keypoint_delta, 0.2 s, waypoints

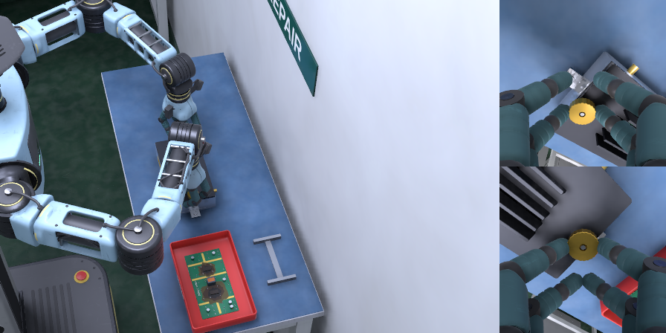R -104 1483 1138, 0 100 0, 84 0 -55, 21, tips 18 -18 131, 19 19 131, -19 7 128, -19 -8 128. L -135 1483 1357, 0 100 0, 81 0 -59, 18, tips 19 17 131, 19 -17 131, -19 -19 132, -19 19 132. Base. Camera 2349, 2 77 64, 100 -3 0

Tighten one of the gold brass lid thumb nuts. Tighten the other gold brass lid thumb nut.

R493501509525499503473499498t500506498i500489496m500501500r500499500 L506501490480499486522499515t500500500i500500500m500509497r500493498 B500500500
